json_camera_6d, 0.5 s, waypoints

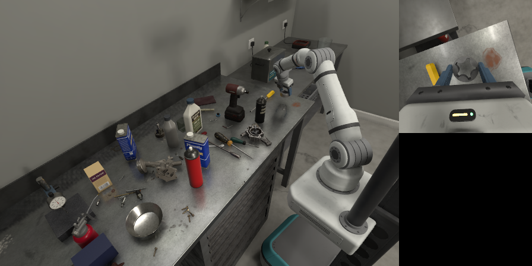R 575 -275 1470, 41 54 73, 55 49 -68, 61. Base. Camera 853, -10 -76 -64
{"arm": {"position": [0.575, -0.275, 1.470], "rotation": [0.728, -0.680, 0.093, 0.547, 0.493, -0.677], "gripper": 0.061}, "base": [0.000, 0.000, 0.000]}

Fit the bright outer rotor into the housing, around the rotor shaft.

{"arm": {"position": [0.498, -0.295, 1.340], "rotation": [0.817, -0.575, -0.045, 0.359, 0.569, -0.740], "gripper": 0.051}, "base": [0.000, 0.000, 0.000]}
